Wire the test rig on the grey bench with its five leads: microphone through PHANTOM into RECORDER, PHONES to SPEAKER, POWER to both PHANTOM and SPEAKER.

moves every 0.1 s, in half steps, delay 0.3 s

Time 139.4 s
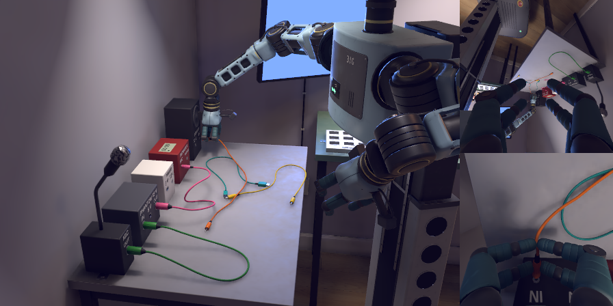C525 R478670651497600501486500401000t519493608i519508608m481511608r481489608e541573637 L545606431478574563405500467031t519524631i519477631m481477631r481524631e631547409

R488500501i500483485m500483486
R484500502
R481500504t500511491
R479500504
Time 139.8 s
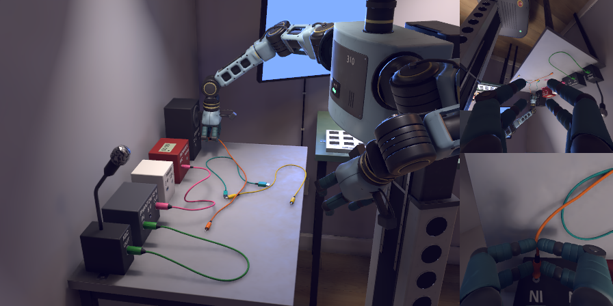C525 R477670651497600501486500401000t519493608i519508608m481511608r481490607e540573637 L545606431478574563405500467031t519524631i519477631m481477631r481524631e631547409

R479500504
R482500502r500515487
hold
hold
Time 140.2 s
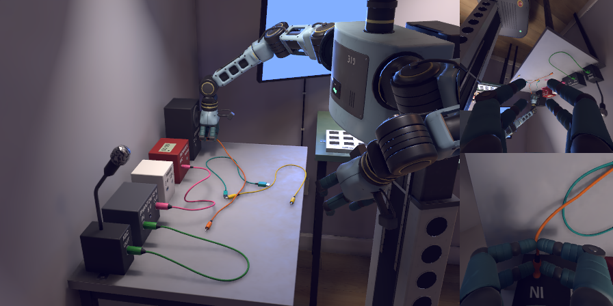C525 R475670652497600501486500401000t519494608i519508608m481511608r481491607e538574636 L545606431478574563405500467031t519524631i519477631m481477631r481524631e631547409

hold
R496502500r500514488
R502502498
R506502499
